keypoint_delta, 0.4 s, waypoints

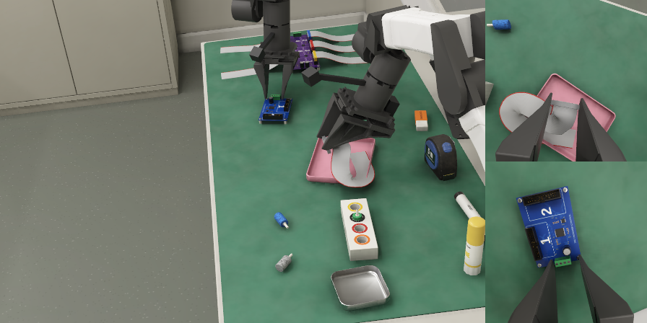R -8 776 1385, -6 99 -15, -98 -3 20, 34. L 77 727 1116, -46 89 -6, -14 -1 99, 37. Camera 798, -6 56 82, 100 10 0

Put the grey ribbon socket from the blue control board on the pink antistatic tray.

R509488496496500501496498501 L508533523503502487499500506
